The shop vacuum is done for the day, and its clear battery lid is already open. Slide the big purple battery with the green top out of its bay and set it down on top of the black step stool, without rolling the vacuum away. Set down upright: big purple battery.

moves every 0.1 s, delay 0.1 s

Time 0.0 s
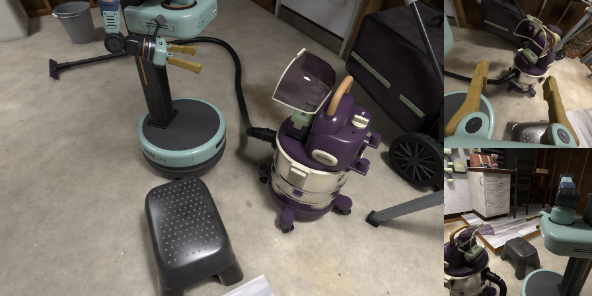C546 R482599437592533519521498402100e436531440

hold
R505497496
R512491491501499499500
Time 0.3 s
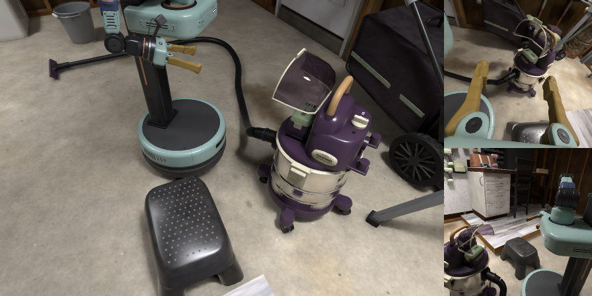C546 R482599437592533519521498402100e436531440

R521485486501497499500
R528479481501496498500
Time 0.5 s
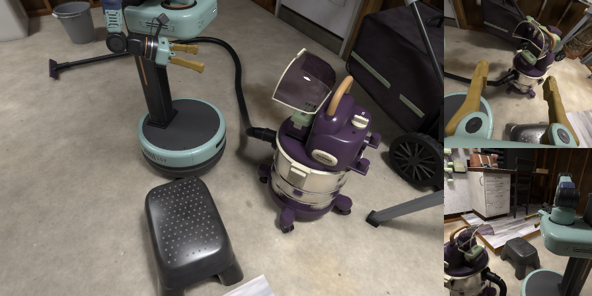C546 R486596434592532521523499403100e441529438

R534476480501496498500
R538473481501497497500
